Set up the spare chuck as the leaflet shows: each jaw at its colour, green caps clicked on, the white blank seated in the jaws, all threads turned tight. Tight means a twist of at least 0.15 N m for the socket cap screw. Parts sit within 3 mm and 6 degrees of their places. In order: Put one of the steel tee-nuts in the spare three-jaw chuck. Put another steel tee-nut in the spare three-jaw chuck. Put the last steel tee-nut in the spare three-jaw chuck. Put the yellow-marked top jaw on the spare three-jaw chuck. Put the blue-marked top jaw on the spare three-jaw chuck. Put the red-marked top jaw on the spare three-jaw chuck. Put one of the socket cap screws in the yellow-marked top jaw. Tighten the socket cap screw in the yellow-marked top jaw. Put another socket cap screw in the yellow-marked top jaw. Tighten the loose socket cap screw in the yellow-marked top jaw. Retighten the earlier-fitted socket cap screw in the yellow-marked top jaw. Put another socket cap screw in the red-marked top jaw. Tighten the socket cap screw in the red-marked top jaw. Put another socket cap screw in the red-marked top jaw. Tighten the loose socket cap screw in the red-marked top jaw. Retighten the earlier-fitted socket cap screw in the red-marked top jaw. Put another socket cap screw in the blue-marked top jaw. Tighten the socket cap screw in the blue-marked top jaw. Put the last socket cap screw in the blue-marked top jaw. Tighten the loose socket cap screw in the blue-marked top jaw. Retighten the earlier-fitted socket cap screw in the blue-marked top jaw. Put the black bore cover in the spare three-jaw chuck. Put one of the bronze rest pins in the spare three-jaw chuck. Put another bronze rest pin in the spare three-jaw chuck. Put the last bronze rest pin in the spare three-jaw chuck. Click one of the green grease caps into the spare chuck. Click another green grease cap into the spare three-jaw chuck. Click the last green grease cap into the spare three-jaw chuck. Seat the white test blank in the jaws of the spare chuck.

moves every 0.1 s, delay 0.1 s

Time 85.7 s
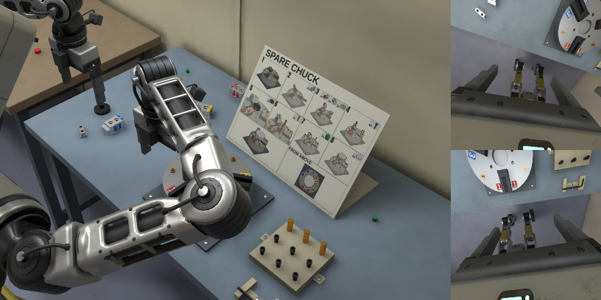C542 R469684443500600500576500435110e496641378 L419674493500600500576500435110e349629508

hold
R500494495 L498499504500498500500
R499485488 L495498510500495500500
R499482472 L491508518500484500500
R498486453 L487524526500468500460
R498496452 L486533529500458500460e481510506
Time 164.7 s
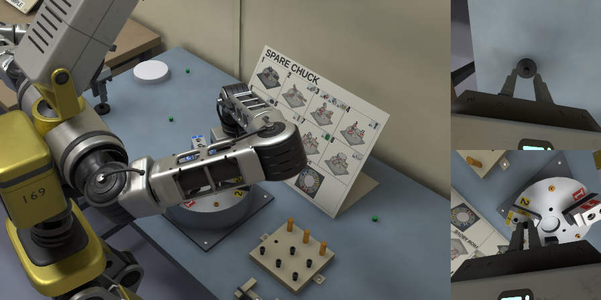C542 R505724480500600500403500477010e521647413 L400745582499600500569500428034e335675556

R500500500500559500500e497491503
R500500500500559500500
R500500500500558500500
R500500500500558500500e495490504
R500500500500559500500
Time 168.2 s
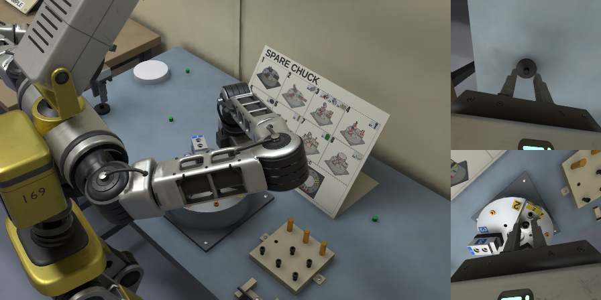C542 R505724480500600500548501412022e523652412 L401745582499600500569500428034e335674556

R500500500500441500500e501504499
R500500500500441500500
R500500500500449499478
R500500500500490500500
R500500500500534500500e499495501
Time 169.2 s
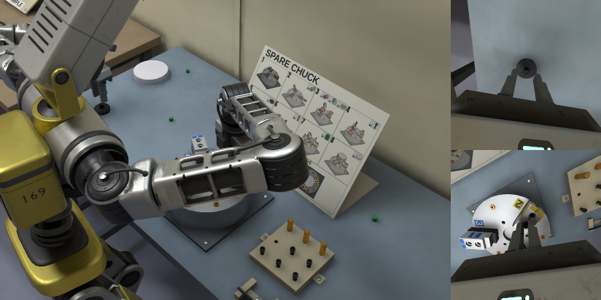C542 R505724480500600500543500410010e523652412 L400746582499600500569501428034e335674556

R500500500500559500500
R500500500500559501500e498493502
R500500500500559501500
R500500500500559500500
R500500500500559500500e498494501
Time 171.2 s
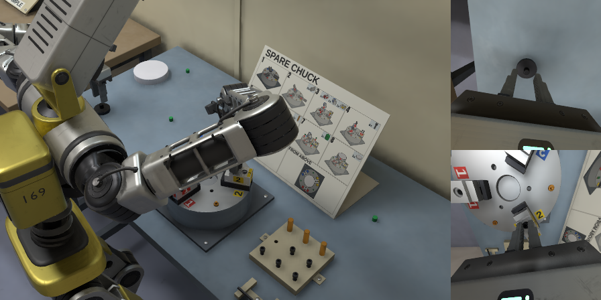C542 R505724480500600500557500582010e516636417 L400745582499600500569500428034e335675556

hold
R500500500500475500512
R500500500500450500500
R500500500500442500500e505509496
R500500500500441500500
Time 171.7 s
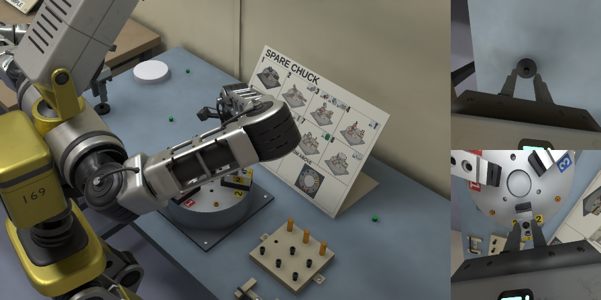C542 R505724480500600500514500599022e518638416 L401745582499600500569500428034e335675556

R500500500500441500500
R501500500500441500500
R500500500501441500500e503507497
R499500500501441500500
R500500500500441500500
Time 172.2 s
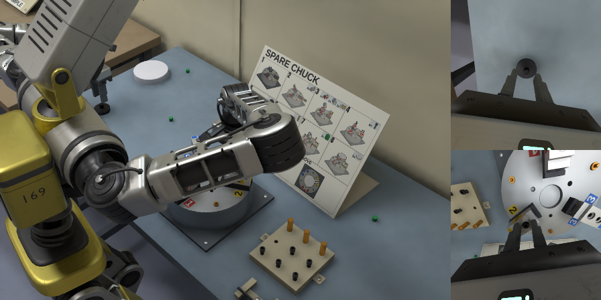C542 R505724480500600501417499556022e520643414 L401745582500600500569500428034e335674556

R500500500500441500500
R500500500500441500500e502506499
R500500500500441499500
R500500501500441500500
R500500500500441500500
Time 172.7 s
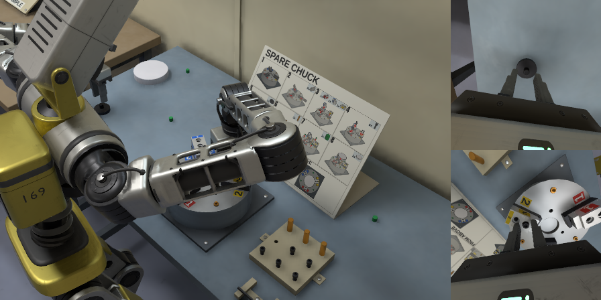C542 R505724480500600500413500451022e521647413 L400746582500600500569500428034e336674556

R500500500500441500500e501504499
R500500500500441500500
R500500500500441500500
R500501500500441500500e502505497
R500501500500441500500
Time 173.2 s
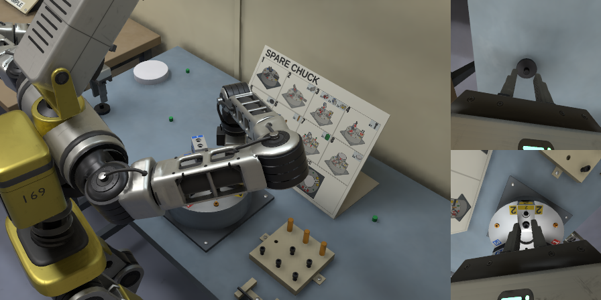C542 R505724480500600500506500400022e523651412 L400746582499600500569500428034e335674556

R500500500500441500500
R500500500500441500500e501504499
R500500500500441500500
R500500500500441500500
R500500500500449500478
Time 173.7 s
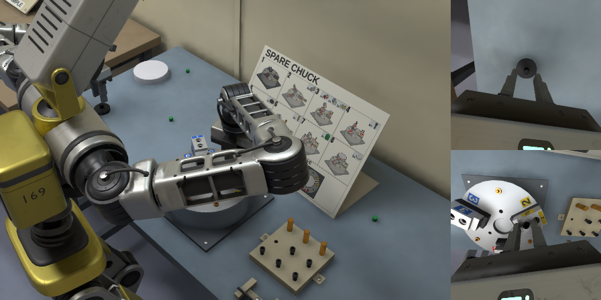C542 R505724480500600500592500461022e523654412 L400746582499600500569500428034e335674556

R500500500500490500500e500498499
R500500500500534500500
R500500500500555500500
R500500500500559500500e499495500
R500500500500560500500
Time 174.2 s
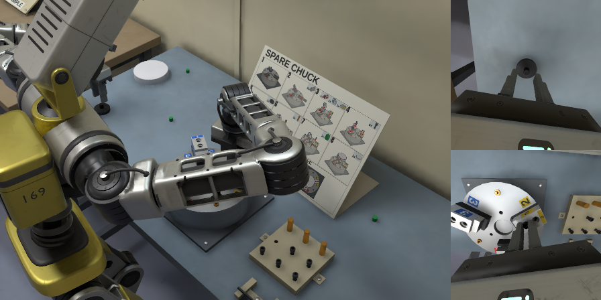C542 R505724480500600500578501438010e523654412 L401745582499600500569500428034e335674556

R500500500500559500500
R500500500500559500500e498493501
R500500500500559500500
R500500500500559500500
R500500500500559500500e498492502
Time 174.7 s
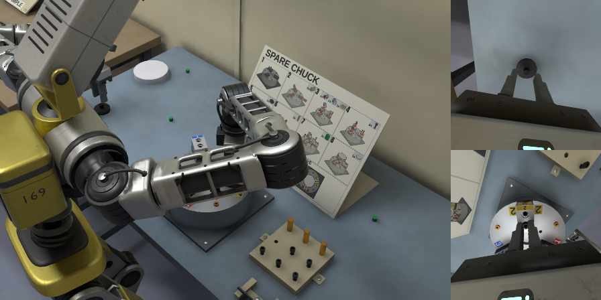C542 R505724480500600500479500402010e522651412 L400746582499600500569500428034e335675556

R500500500500559500500
R500500500500559500500
R500500500500559500500
R500500500500559500500e497491503
R500500500500559500500
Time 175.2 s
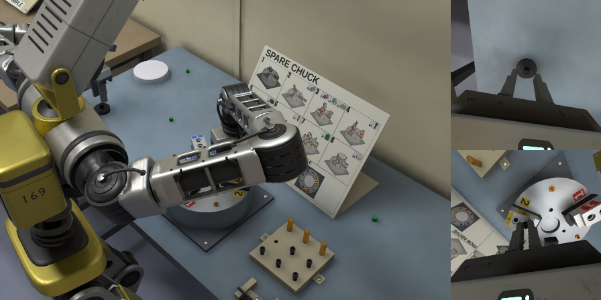C542 R505724480500600500403500476010e522648413 L401745582499600500569500428034e335674556

R500500500500559500500
R500500500500559500500
R500500500500559500500e496490502
R500500500500559500500
R500500500500559500500
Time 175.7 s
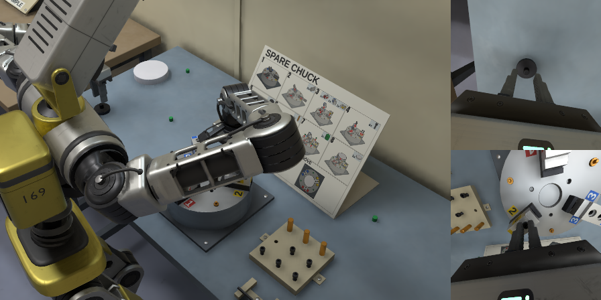C542 R505724480500600500435500576010e520643414 L400746582499600500569500428034e335675556

R500500500500559500500
R500500500500559500500e495488504
R500500500500560500500
R500500500500556500500
R500500500500534500500
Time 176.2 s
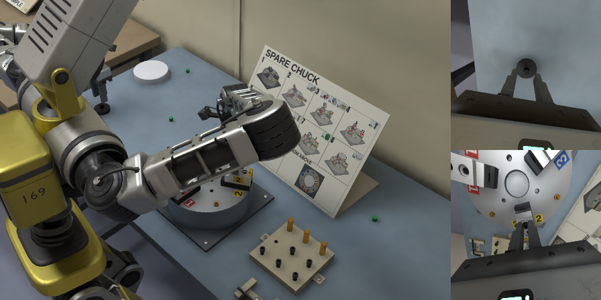C542 R505724480500600500540500592010e518638416 L400745582500600500569500428034e335674556

R500500500500512500500
hold
hold
R500500500500475500512
R500500500500450500500
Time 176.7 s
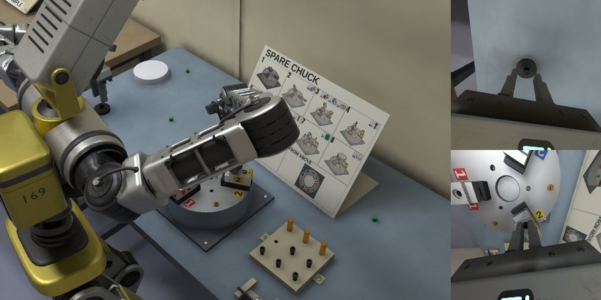C542 R505724480500600500554500584010e517637417 L400746582499600500569500428034e335674556

R500500500500442500500e504508496
R500500500500441500500
R500499501500441500500
R501500500500441500500
R500500500500441500500e503507497
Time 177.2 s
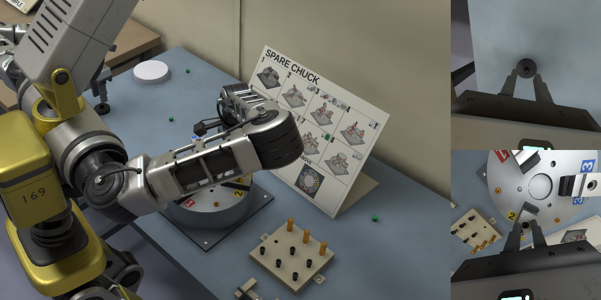C542 R505724480500600500450500586022e519642415 L400746582499600500569500428034e335675556

R499500500500441500500
R500500500501441499500
R500500500501441500500e503507497
R500500500500441500500
R500500500500441500500
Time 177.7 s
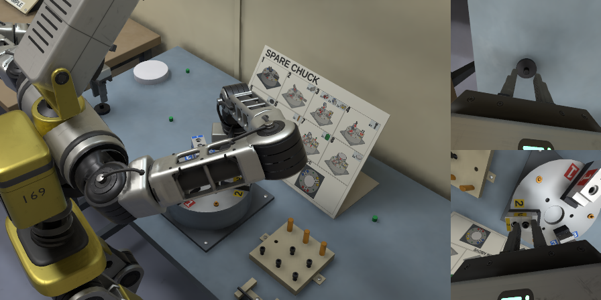C542 R505724480500600501400500493022e521646413 L401745582500600500569500428034e335674556

R500500500500441500500
R500500500500441499500e501504499
R500500500500441500500
R500500500500441500500
R501500500500441500500e501504500
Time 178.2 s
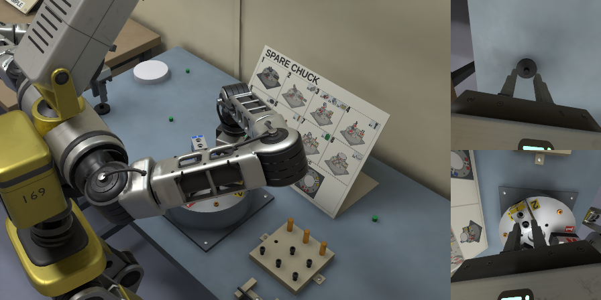C542 R505724480500600500462500407022e522650412 L400746582499600500569500428034e335675556

R500500500500441500500
R500500500500441500500
R500500500500441500500
R500500500500441500500e501503499
R500500500500441500500
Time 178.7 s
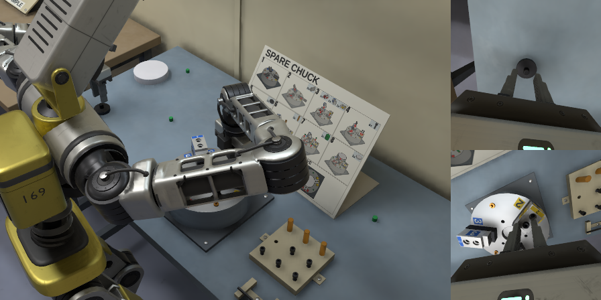C542 R505724480500600500566501425022e523653412 L401745582499600500569500428034e335674556

R499500500500441499500
R500500500500449500478
R500500500500490500500e500499499
R500500500500534500500
R500500500500555500500
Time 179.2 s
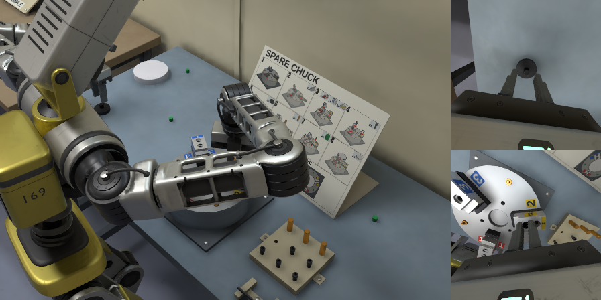C542 R505724480500600500597500476011e523655411 L401746582499600500569500428034e335674556

R500500500500559500500e499494500
R500500500500559500500
R500500500500559500500
R500500500500559501500e498493501
R500500500500559501500
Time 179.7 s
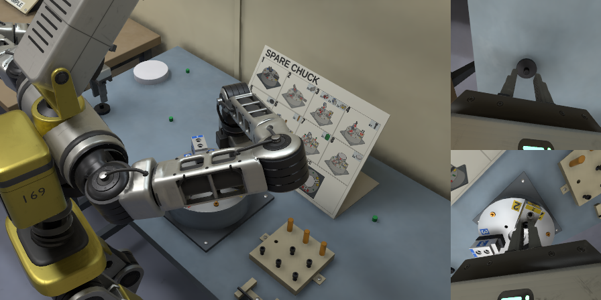C542 R505724480500600500523500403010e523653412 L401746582499600500569500428034e335674556

R500500500500559500500
R500500500500560500500
R500500500500559500500e498493502
R500500500500559500500
R500500500500559500500
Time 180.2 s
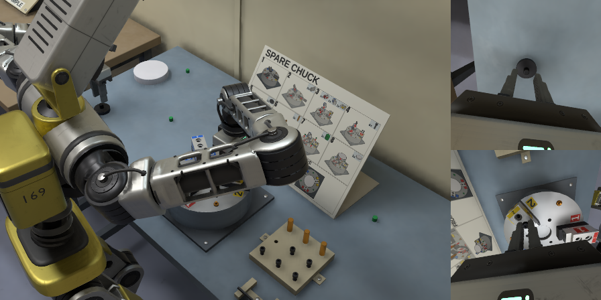C542 R505724480500600500423500436010e522649412 L401745582500600500569500428034e335674556

R500500500500559500500e497491502
R500500500500559500500
R500500501500559500500
R500500501500559500500
R500500501501559500500e497491502
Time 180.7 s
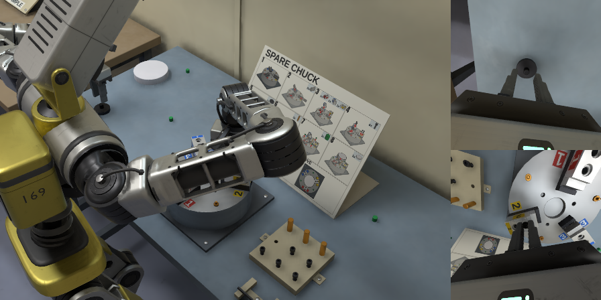C542 R505724480500600500409500541010e521645414 L400745582499600500569500428034e335675556

R500500500501559500500
R500500500500559500500
R501501500500559500500e495490504
R501501500500559500500
R500500500500560501500
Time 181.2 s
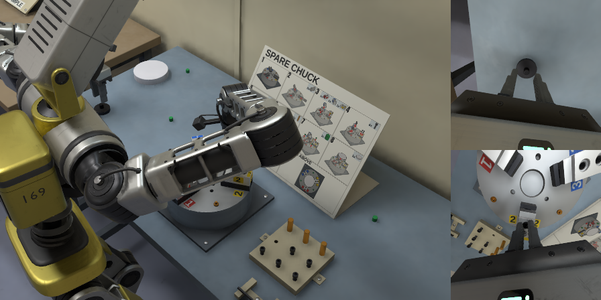C542 R505724480500600500496500600010e519640415 L400746582499600500569500428034e336674556

R500500500500555501500
R500500500500534500500
R500500500500512500500
R500500500500502500500
hold
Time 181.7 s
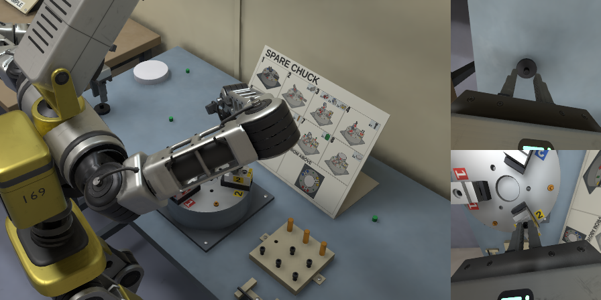C542 R505724480500600501557500582010e517637416 L400746582499600500569500428034e335675556

hold
R500500500500475500512e501502500
R500500500500451500500
R500500500500442500500
R500501500500441500500
R500500500500441500500e504508497
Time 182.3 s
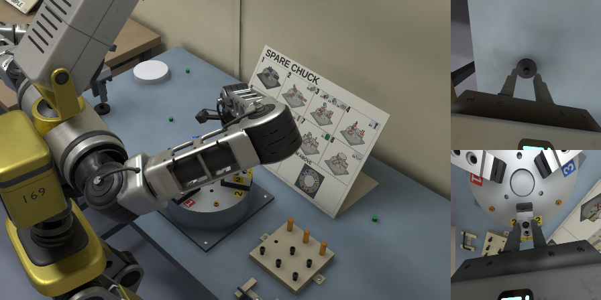C542 R505724480500600500503500600022e519640415 L401745582500600500569500428034e335674556

R500500500500441500500
R500500500500441499500
R500501500500441500500
R500500500500441500500e502506497
R500500500501441500500
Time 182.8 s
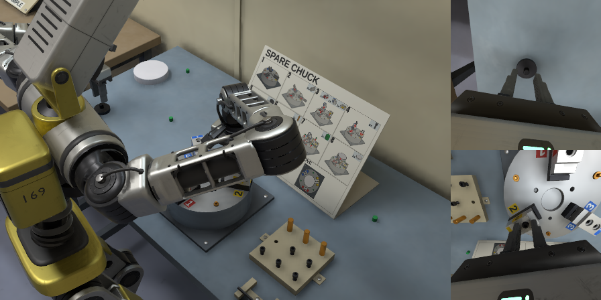C542 R505724480500600500412500547022e521645414 L401746582500600500569500428034e336674556

R500500500500441500500
R500500500500441500500e502506499
R500500500500441500500
R500500500500441500500
R500500500500441500500e502506498
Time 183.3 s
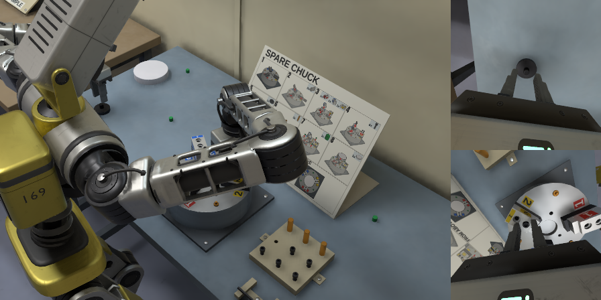C542 R505724480500600500419500441022e522649413 L400745582500600500569500428034e335675556

R500500500500441500500
R500500500500441500500
R500500500500441500500e501504499
R500500500500441500500
R500500500500441500500
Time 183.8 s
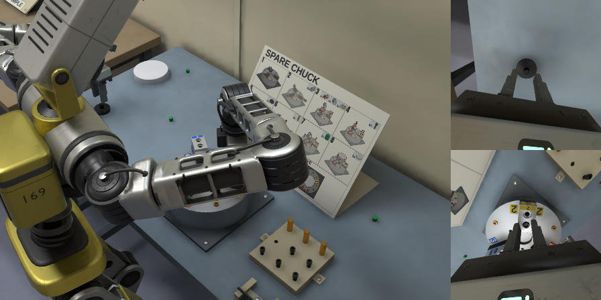C542 R505724480500600500516500401022e523652412 L401746582499600500569500428034e335675556

R500501500500441500500e501504500
R500500500500441500500
R500500500500440500500
R500500500500448500478e501503499
R500500500500489500500
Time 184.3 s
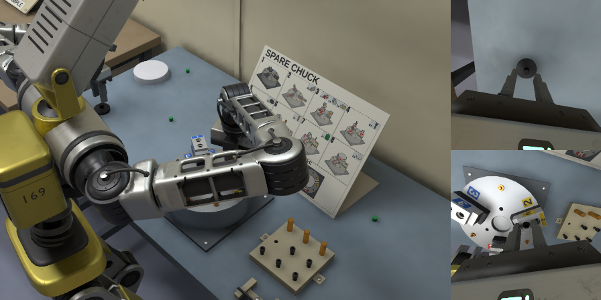C542 R505724480500600500596500472022e523655412 L400745582500600500569500428034e335675556

R500500500500532500500
R500500500500552500500
R500500500500555500500e498493502
R500500500500555500500
R500500500500556500500
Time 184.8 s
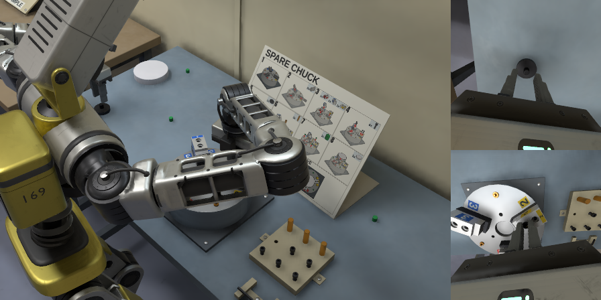C542 R505724480500600500574500433010e523653412 L401746582499600500569501428034e336674556

R500500500500556500500
R500500500500555500500e499494500
R500500500500555500500
R500500500500555500500
R500500500500555500500e498493501
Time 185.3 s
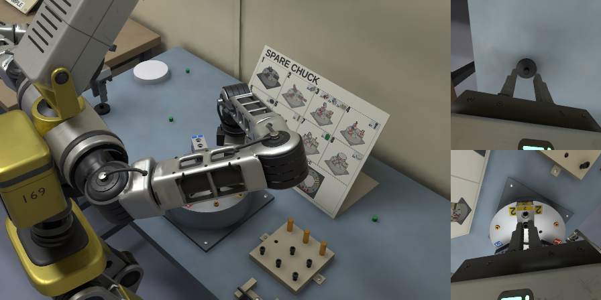C542 R505724480500600500479500402010e523651412 L401745582500600500569500428034e335674556

R500500500500555500500
R500500500500556500500
R500500500500556500500e498493501
R500500500500555500500
R500500500500555500500
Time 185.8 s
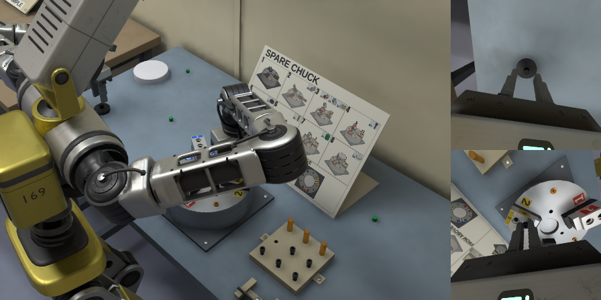C542 R505724480500600500405500469010e522648413 L401745582499600500569500428034e335674556

R500500500500555500500e497492502
R500500501500555500500
R500500501500556500500
R501500500500552500500
R501500500500532500500
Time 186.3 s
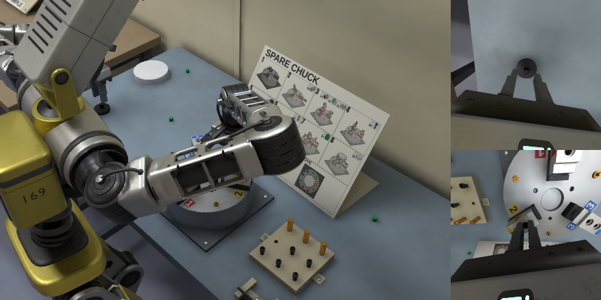C542 R505724480500600500425500566010e520644414 L400745582499600500569500428034e335675556

R501500500500512500500
hold
hold
R501500500500524500500e497493502
R501500500500544500500
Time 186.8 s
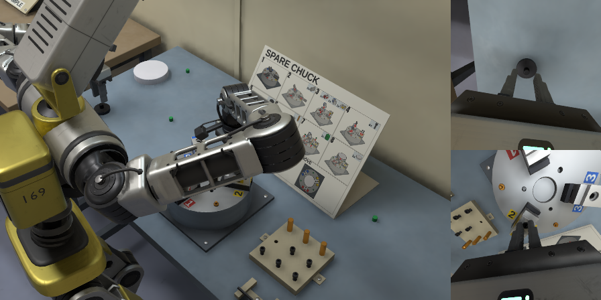C542 R505724480499600500447500585010e520643414 L400745582500600500569500428034e335675556

R501500500500533500500
R501500500500513499500
hold
R501500500500501500500
hold
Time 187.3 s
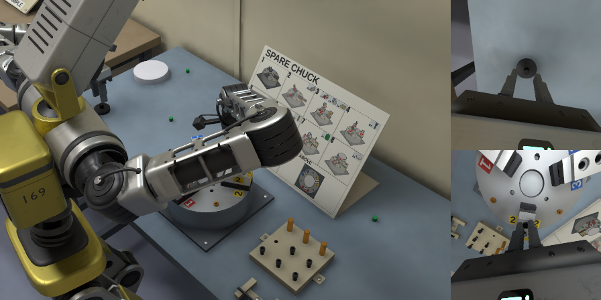C542 R505724480500600500487500599010e519641415 L400745582500600500569500428034e335675556

hold
R501500500500525500500
R501500500500545500500
R501500500500534500500
R500500500500513500500
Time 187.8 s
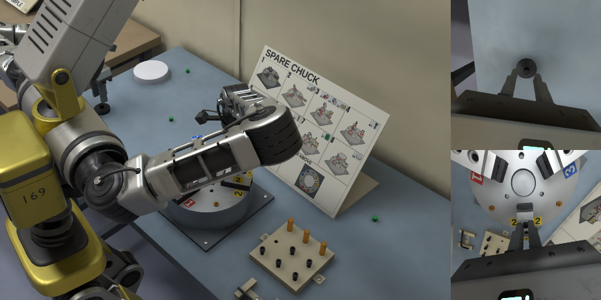C542 R505724480500600500520500598012e518640415 L400745582499600500569500428034e335675556

hold
hold
R499500500500500500510
R499500500500500500508
hold
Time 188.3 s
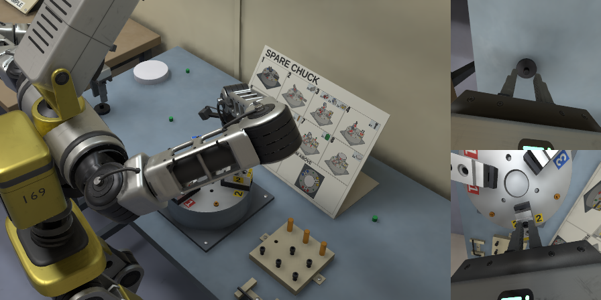C542 R505724480500600500530500595020e518639415 L401745582499600500569500428034e335675556

hold
R500499500
R500495500
R501491499
R503487493500496500500
R505485485500490500500
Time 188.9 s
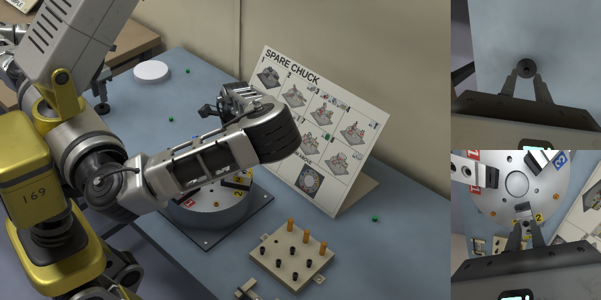C542 R505722479500600500530500595020e518638413 L400746582499600500569500428034e335675556

R509491474500477500500e499500469
R511500465500465500508
R511508467500459500500
R509514472500457500500
R508516476500456500500e503524473
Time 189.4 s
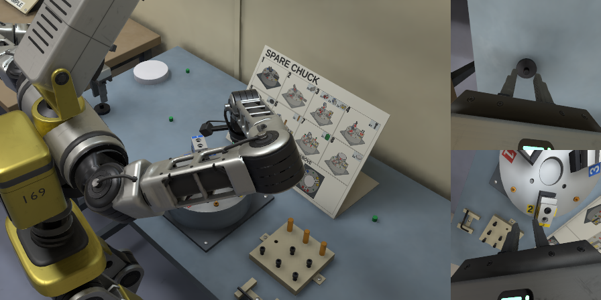C542 R510720466500600501482499598028e518641398 L401745582500600500569500428034e335675556

R508516477500456499500e501523475
R508516477500457499500
R507516477499457500500e497520477
R507516477499457500500e496523476
R508517476500457500500e493519475
